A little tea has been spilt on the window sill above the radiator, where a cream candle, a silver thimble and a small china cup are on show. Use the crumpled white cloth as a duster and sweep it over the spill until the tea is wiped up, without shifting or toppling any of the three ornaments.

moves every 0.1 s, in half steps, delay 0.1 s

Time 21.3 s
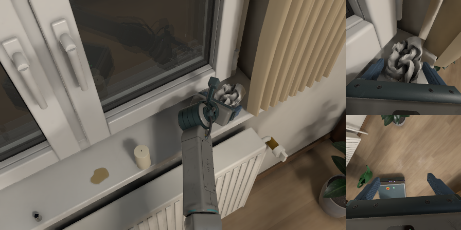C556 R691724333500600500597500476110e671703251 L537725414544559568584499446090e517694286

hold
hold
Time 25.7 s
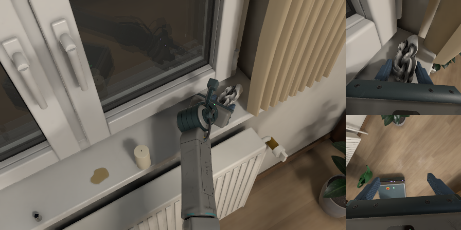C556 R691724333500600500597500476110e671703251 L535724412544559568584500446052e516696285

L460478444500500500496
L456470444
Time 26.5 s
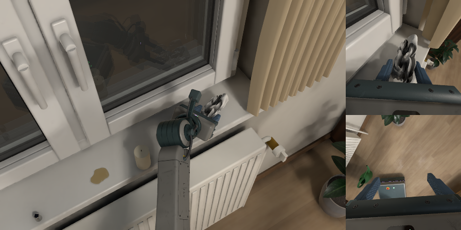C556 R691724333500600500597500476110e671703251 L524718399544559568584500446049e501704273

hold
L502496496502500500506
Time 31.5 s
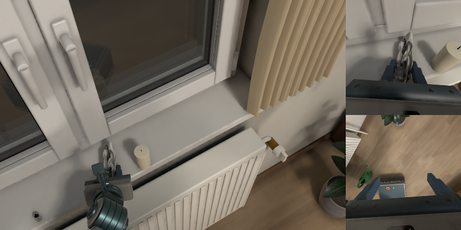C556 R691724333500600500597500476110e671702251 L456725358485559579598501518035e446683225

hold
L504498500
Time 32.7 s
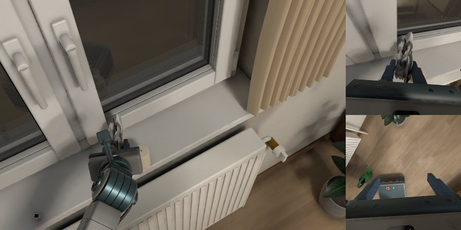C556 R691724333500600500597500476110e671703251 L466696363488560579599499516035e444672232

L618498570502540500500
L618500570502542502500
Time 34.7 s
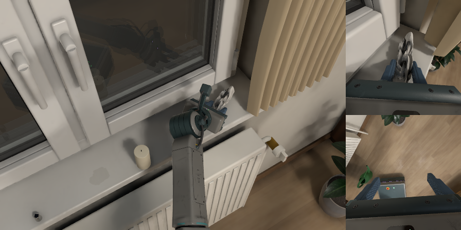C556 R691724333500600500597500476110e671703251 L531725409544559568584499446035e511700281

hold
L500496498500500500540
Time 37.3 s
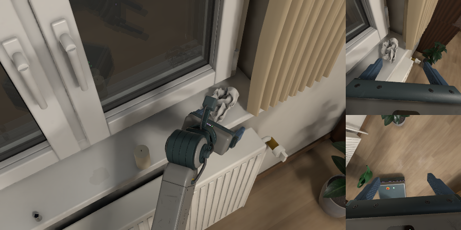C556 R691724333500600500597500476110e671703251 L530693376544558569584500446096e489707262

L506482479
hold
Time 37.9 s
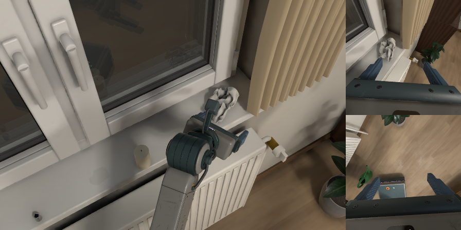C556 R691724333500600500597500476110e671703251 L531691372544559568584499446096e486706261

hold
hold
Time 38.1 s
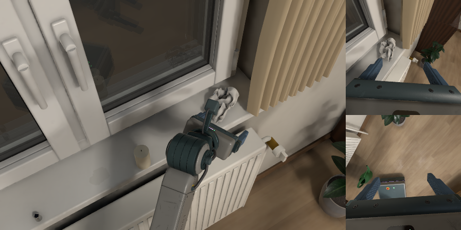C556 R691724333500600500597500476110e671703251 L531691372544558568584499446096e486706261

hold
hold
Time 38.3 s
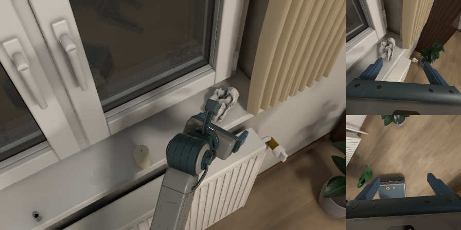C556 R691724333500600500597500476110e671703251 L531691372544558568584499446096e486706261

hold
hold
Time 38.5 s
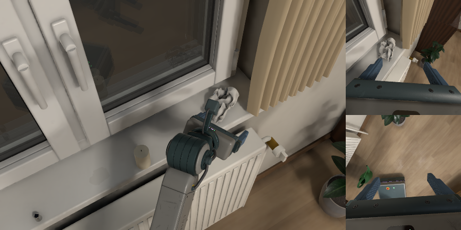C556 R691724333500600500597500476110e671703251 L531691372544558568584499446096e486706261

hold
hold
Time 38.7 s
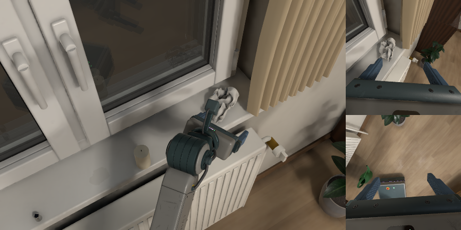C556 R691724333500600500597500476110e671703251 L531691372544558568584499446096e486706261

hold
hold
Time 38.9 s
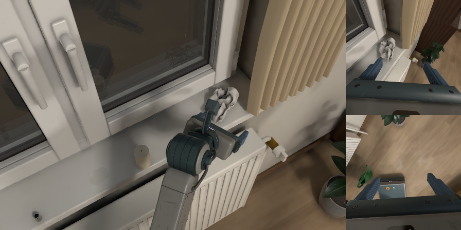C556 R691724333500600500597500476110e671703251 L531691372544558568584499446096e486706261

hold
hold
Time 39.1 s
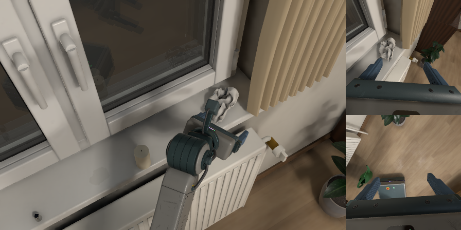C556 R691724333500600500597500476110e671703251 L531691372544558568584499446096e486706261

done
